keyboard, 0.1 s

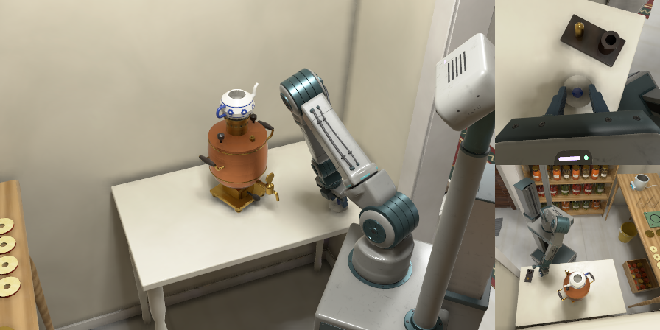R 298 1321 1469, 30 92 27, 68 0 -74, 40. Base. Camera 1356, 0 62 78, 100 0 0

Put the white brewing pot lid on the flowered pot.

> x40
